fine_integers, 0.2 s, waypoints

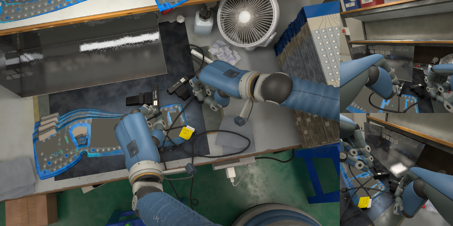R 758 328 55, -14 21 -97, 87 49 -2, 0, tips 23 63 177, 34 85 179, 11 70 111, -19 66 99. L 713 500 128, 45 -36 -82, -83 -51 -23, 0, tips 25 -60 198, 30 -88 200, 11 -72 101, -19 -69 90. Camera 495 495 1066, 23 -4 -97, -18 -98 0
75796,32756,5455,-14801,-25090,-1617,0,2336,6272,17659,3402,8474,17893,1122,7028,11105,-1864,6607,9908,71287,50024,12769,24977,-15145,9221,0,2536,-5963,19757,3003,-8764,20023,1091,-7189,10139,-1851,-6909,8971

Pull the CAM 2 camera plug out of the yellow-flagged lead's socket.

76095,31687,3455,-14789,-25653,-1213,0,2970,6856,17416,3451,7985,17634,1117,7046,11181,-1865,6595,9838,71415,50815,12769,24922,-14938,9505,0,3206,-8618,18842,3492,-6311,18982,1089,-7121,10191,-1844,-6838,9019
